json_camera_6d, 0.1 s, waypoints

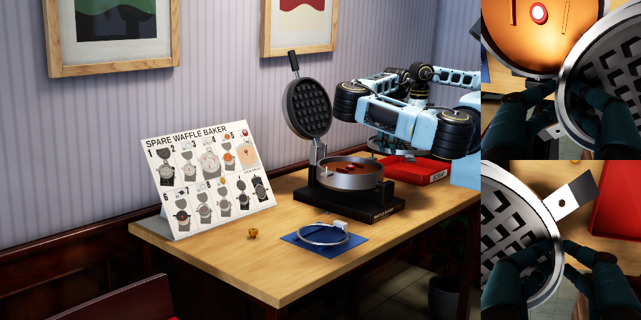R 597 -80 1949, -2 96 27, 60 -21 77, 9, tips 18 -18 130, 19 7 130, -19 7 130, -19 -19 130. L 469 -35 1788, -2 96 28, 61 -21 76, 13, tips 18 18 130, 19 -11 131, -19 -10 131, -19 18 130. Base. Camera 664, 1 -96 -28
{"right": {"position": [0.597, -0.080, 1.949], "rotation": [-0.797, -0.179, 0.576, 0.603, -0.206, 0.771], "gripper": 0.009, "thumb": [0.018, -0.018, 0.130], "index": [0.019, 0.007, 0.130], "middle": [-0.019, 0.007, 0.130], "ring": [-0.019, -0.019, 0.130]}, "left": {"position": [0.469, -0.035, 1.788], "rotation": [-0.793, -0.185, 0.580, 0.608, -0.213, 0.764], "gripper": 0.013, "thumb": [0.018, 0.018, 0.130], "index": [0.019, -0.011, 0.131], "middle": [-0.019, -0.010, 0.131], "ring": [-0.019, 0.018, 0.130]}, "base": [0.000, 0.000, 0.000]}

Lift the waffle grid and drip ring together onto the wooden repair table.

{"right": {"position": [0.621, -0.072, 1.974], "rotation": [-0.890, -0.137, 0.434, 0.455, -0.236, 0.858], "gripper": 0.000, "thumb": [0.019, 0.011, 0.115], "index": [0.019, -0.032, 0.098], "middle": [-0.019, -0.030, 0.099], "ring": [-0.019, 0.023, 0.103]}, "left": {"position": [0.523, -0.021, 1.791], "rotation": [-0.887, -0.145, 0.439, 0.462, -0.239, 0.854], "gripper": 0.000, "thumb": [0.018, -0.010, 0.114], "index": [0.019, 0.029, 0.100], "middle": [-0.019, 0.029, 0.100], "ring": [-0.019, -0.022, 0.103]}, "base": [0.000, 0.000, -0.001]}
